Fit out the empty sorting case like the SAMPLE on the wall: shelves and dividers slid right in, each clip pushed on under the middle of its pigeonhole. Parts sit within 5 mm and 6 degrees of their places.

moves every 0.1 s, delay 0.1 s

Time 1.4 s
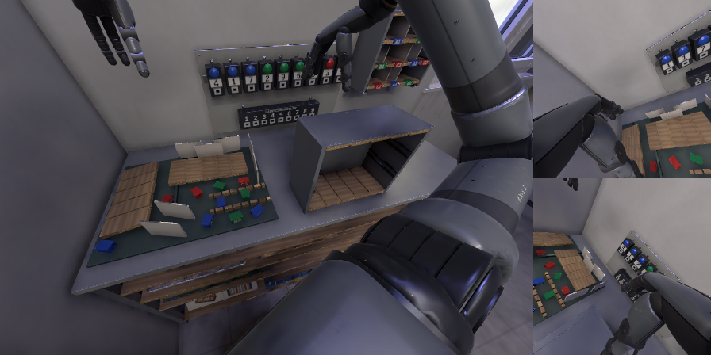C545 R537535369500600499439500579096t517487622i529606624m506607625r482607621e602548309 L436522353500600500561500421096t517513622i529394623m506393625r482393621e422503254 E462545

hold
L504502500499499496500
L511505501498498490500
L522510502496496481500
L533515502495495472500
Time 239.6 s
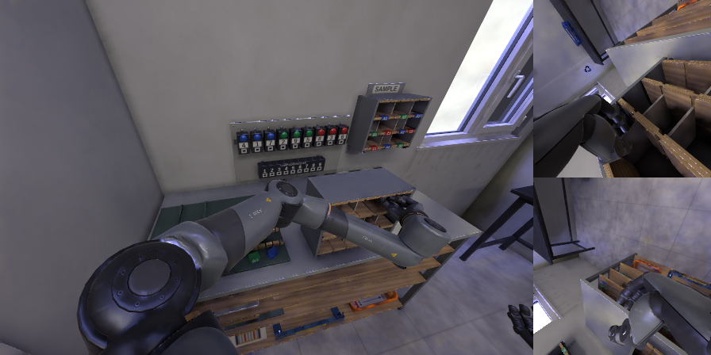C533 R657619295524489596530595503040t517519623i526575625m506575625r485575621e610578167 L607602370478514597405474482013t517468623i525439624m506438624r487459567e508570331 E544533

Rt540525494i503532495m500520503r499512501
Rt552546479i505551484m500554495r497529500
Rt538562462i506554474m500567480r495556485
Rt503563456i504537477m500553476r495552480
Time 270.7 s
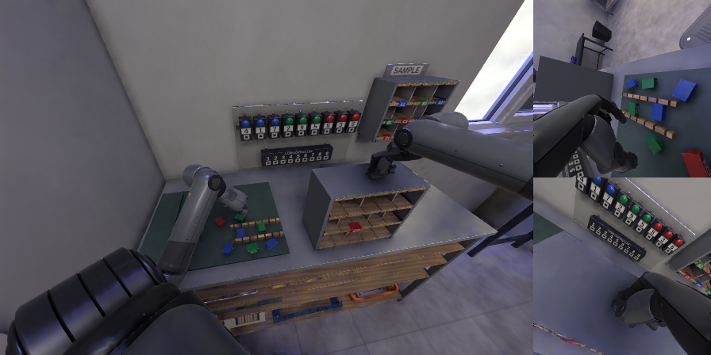C538 R590591363498599484494516599000t536565599i525546564m506540565r487537559e599533258 L470629368502586551408482534034t517488624i527419625m506456575r487460567e433622280 E537538

L447530511495527482500e455467516
L460524507497522484500e466470518
L475517505498514489500e479478515
Rt501481517i500499500 L489511503499507495500e490488509
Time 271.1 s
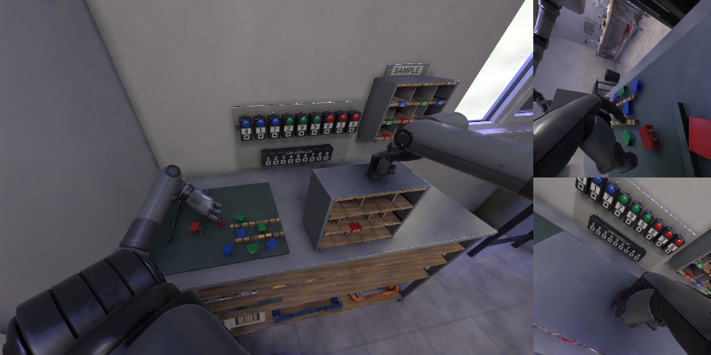C538 R590591363498599484494516599000t536565599i525546564m506540565r487537559e599533258 L449640371542583538426507566034t517488624i527419625m506456575r487460567e416610286 E537538

hold
hold
hold
L504502501499501500500e497498499
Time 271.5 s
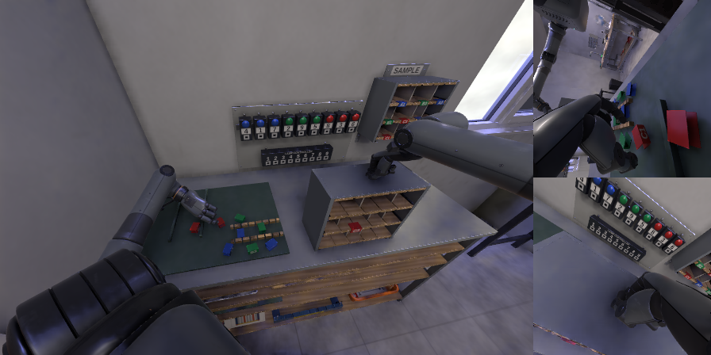C538 R590591363498599484494516599000t537565599i525545564m506540565r487537559e599534258 L446643371548581535430511571034t517488624i527419625m506456575r487460567e413607288 E537538

L506502500e495496498
Ri500499500 L506502499499501500500e494495497
L505502498e494496496
Rt500481517 L503502499e495497497
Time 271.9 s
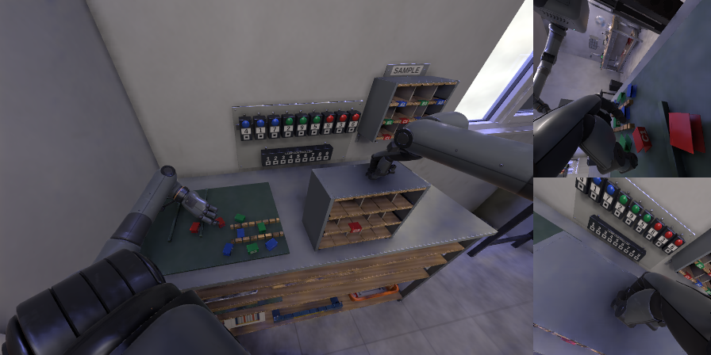C538 R590591363498599484494516599000t537565599i525545564m506540565r487537559e599534258 L447643370549581533431512572034t517488624i527419625m506456575r487460567e411605288 E537538

hold
hold
hold
L503505504
L503509504499499500500
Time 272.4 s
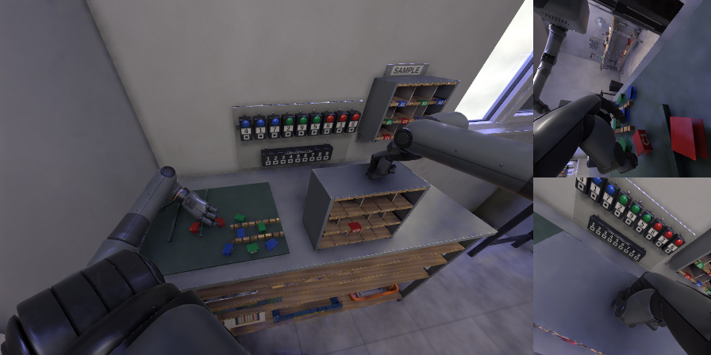C538 R590591363498599484494516599000t537565599i525545564m506540565r487537559e599534258 L447643369549581533431512572034t517488624i527419625m506456575r487460567e410604287 E537538

L504514504
L506517505499499500500
Rt500480517 L507517506
L507516506
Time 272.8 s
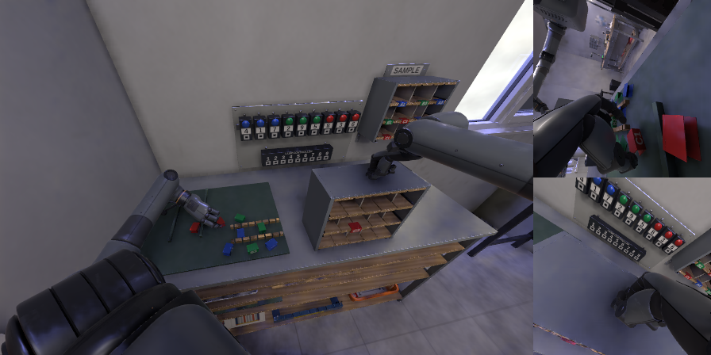C538 R590591363498599484494516599000t537565599i525545564m506540565r487537559e599534258 L448647369549581533431513571034t517488624i527419625m506456575r487460567e411606287 E537538

L506513505
L504509505
L503505504
hold
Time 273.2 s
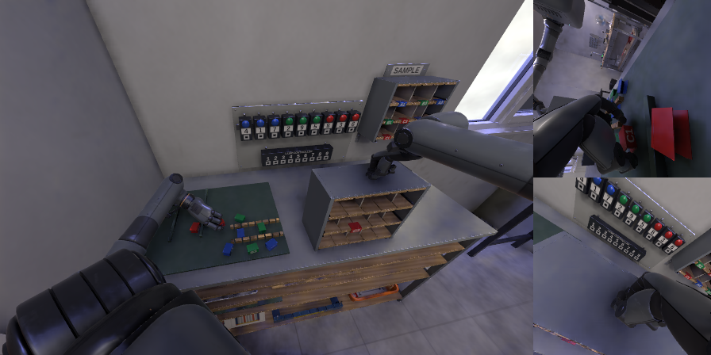C538 R590591363498599484494516599000t537565599i525545564m506540565r487537559e599533258 L450652370549581533430513571034t517488624i527419625m506456575r487460567e413607289 E537538

Lt500497500i500503500
Lt500494500i499505500
Lt500495500
Lt500496500i499505500
Lt500496500i499505500
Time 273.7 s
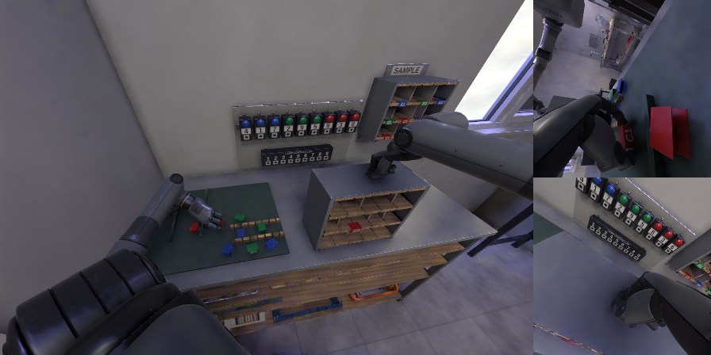C538 R590591363498599484494516599000t537565599i525545564m506540565r487537559e599533258 L450653371549581533430513571027t517483624i526424625m506456575r487460567e413607289 E537538

hold
Lt500496500i499504500
Lt500501500i500500501
Lt501496499i500505499m500500499r500500499
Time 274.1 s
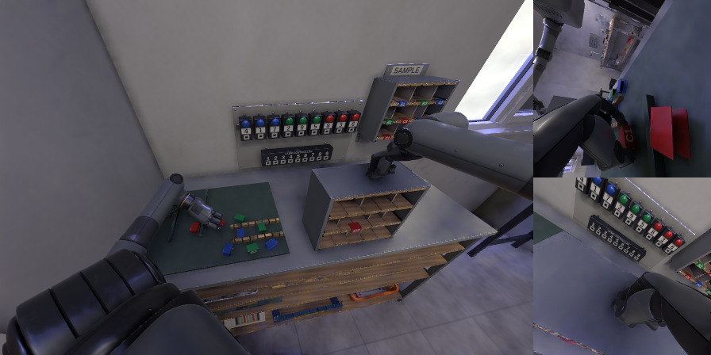C538 R590591363498599484494516599000t537565599i525545564m506540565r487537559e599533258 L450653370549581533430513571023t517481624i526428625m506456575r487460567e413607289 E537538

Lt501492498i500508498m500500497r500500497
Lt501494499i500506498
Lt500493499i499506499m500500497r500500497
Lm500500497r500500497
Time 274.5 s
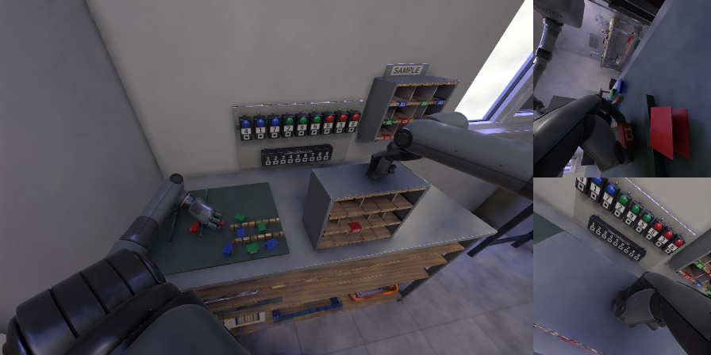C538 R590591363498599484494516599000t537565599i525545564m506540565r487537559e599533258 L450653370549581533430513571019t517479623i526431624m506456572r487460564e413607289 E537538

Lm500500497r500500497
Lt501494499i500506499m500500497r500500497
Rt501479517 L503501503t501493499m500500497r500500497
L503494503t501492499m500500497
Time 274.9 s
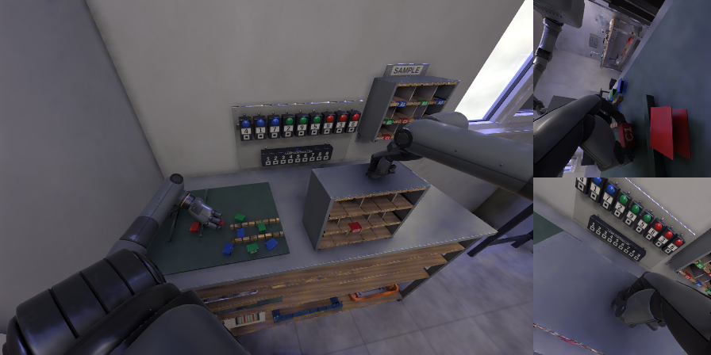C538 R590591363498599484494516599000t537565599i525545564m506540565r487537559e599533258 L450652370549581533430513571018t516478623i526431624m506456568r487460560e413607289 E537538

L505486504500500501500i499507499m500500497r500499497
L517476509499502505500m500500497
L532470514497504509500t501492499i499508498
L547472515496505513500t501491499i499509498m500499498r500499499
